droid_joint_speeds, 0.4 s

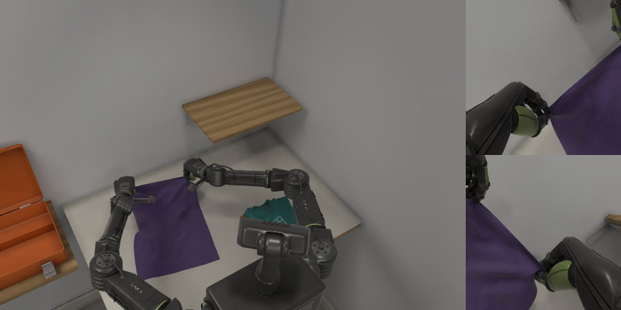R joints 86 31 -97 77 32 -40 69, 709 -125 114, 40 6 -91, 90 14 41, 0, tips 16 39 125, 21 51 126, 4 46 125, -13 47 122, -28 49 110. L joints 86 24 -100 58 61 -18 36, 750 104 115, 41 -18 -89, -82 35 -45, 0, tips 14 -46 121, 22 -57 125, 4 -55 123, -13 -53 122, -28 -55 109. Torso joints 366. Base. Camera -386 420 1429, 59 -41 -70, -54 -84 5

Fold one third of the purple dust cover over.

[0.16, 0.09, 0.05, 0.41, 0.09, -0.44, 0.08, 1.00, 0.000, 0.000, 0.000, 0.000, 0.000, 0.000, 0.000, 0.000, 0.000, 0.000, 0.000, 0.000, 0.000, 0.000, 0.000, 0.11, 0.22, 0.15, 0.55, -0.59, -0.55, 0.67, 1.00, 0.000, 0.000, 0.000, 0.000, 0.000, 0.000, 0.000, 0.000, 0.000, 0.000, 0.000, 0.000, 0.000, 0.000, 0.000, 0.004, 0.000, 0.000, 0.000]
